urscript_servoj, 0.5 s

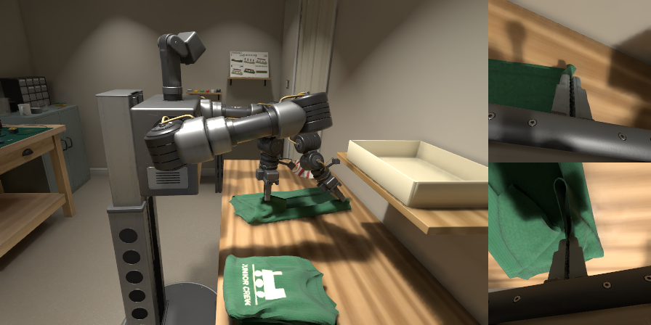R joints 104 2 -104 119 -71 6 21, 382 -25 91, -1 0 -100, 10 -100 0, 3. L joints 90 4 -111 75 -47 -31 -20, 708 9 56, 66 -14 -73, 0 -98 18, 3. Torso joints 680. Base. Camera 180 -932 566, 11 93 -34, 99 -11 2
servoj([1.8143, 0.0307, -1.8237, 2.0762, -1.2403, 0.1028, 0.3613]) # right
rq_move(249) # right
servoj([1.5772, 0.0781, -1.9329, 1.3163, -0.8138, -0.5416, -0.3453]) # left
rq_move(247) # left
set_torso([0.680])
set_base([0.000, 0.000, 0.0000])

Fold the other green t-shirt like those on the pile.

servoj([1.8013, -0.1227, -1.8272, 1.9303, -1.2251, 0.1204, 0.3749]) # right
rq_move(255) # right
servoj([1.5595, 0.1796, -1.9182, 1.4011, -0.7427, -0.5637, -0.3281]) # left
rq_move(251) # left
set_base([0.000, 0.000, -0.0003])
